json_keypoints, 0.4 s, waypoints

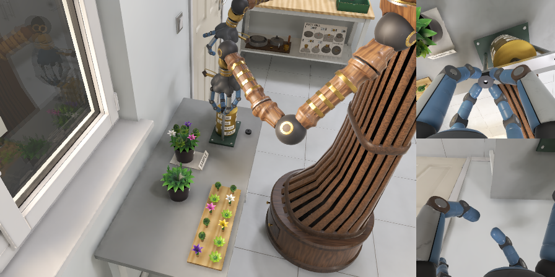R 661 -331 279, 35 -5 -94, 76 60 25, 36, tips 0 -28 163, 146 0 157, 0 28 162, -146 0 157. L 609 43 206, 0 0 -100, 28 -96 0, 28, tips 0 24 180, 25 0 180, 1 -23 180, -24 -1 180. Camera 617 1286 1098, 4 -75 -66, -100 -6 2
{"right": {"points": [619.3, -325.1, 391.0, 639.8, -347.5, 271.6, 682.1, -314.4, 285.6], "thumb": [0.0, -27.6, 162.6], "index": [146.1, 0.0, 157.2], "middle": [0.1, 27.6, 162.4], "ring": [-146.2, 0.0, 157.5]}, "left": {"points": [609.1, 43.4, 326.3, 615.7, 20.3, 206.3, 602.5, 66.2, 206.3], "thumb": [0.0, 24.1, 179.6], "index": [24.7, 0.4, 179.9], "middle": [0.7, -23.3, 179.5], "ring": [-23.9, -1.5, 179.5]}}

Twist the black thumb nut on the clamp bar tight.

{"right": {"points": [619.5, -324.2, 390.6, 640.2, -347.1, 271.3, 682.7, -314.2, 285.3], "thumb": [0.0, -27.7, 162.6], "index": [145.5, 0.0, 157.0], "middle": [0.2, 27.3, 162.1], "ring": [-146.1, 0.0, 157.6]}, "left": {"points": [609.4, 43.5, 325.4, 612.1, 28.8, 205.4, 606.7, 58.6, 205.4], "thumb": [0.0, 10.9, 171.8], "index": [5.4, -0.6, 169.1], "middle": [-0.4, -4.9, 168.9], "ring": [-4.5, 0.6, 168.9]}}
